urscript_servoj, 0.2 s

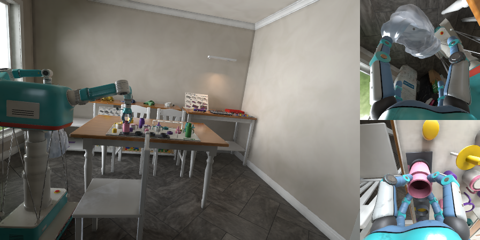R joints 77 120 -92 113 104 -70 50, 291 -574 121, -1 0 -100, 71 -70 0, 42, tips 0 -28 123, 27 0 122, 0 27 122, -28 0 123. L joints 98 52 -65 110 -73 98 -9, 397 135 247, 0 0 -100, 0 -100 0, 126, tips 0 73 123, 73 0 123, 0 -73 123, -73 0 123. Torso joints 357. Base. Camera -1403 -840 509, 98 -12 -19, -10 -99 12
servoj([1.3378, 2.0987, -1.6024, 1.9741, 1.8206, -1.2152, 0.8755]) # right
rq_move(171) # right
set_thumb([0.000, -0.028, 0.123]) # right
set_index([0.027, 0.000, 0.122]) # right
set_middle([0.000, 0.027, 0.122]) # right
set_ring([-0.028, 0.000, 0.123]) # right
servoj([1.7137, 0.9108, -1.1270, 1.9228, -1.2663, 1.7074, -0.1540]) # left
rq_move(0) # left
set_thumb([0.000, 0.073, 0.123]) # left
set_index([0.073, 0.000, 0.123]) # left
set_middle([0.000, -0.073, 0.123]) # left
set_ring([-0.073, 0.000, 0.123]) # left
set_torso([0.357])
set_base([0.000, 0.000, 0.0000])

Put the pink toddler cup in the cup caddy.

servoj([1.3212, 2.0888, -1.6183, 1.9774, 1.8098, -1.1813, 0.8808]) # right
rq_move(200) # right
set_thumb([0.000, -0.012, 0.116]) # right
set_index([0.004, 0.000, 0.112]) # right
set_middle([0.000, 0.004, 0.111]) # right
set_ring([-0.004, 0.000, 0.112]) # right
set_base([0.000, 0.000, 0.0006])
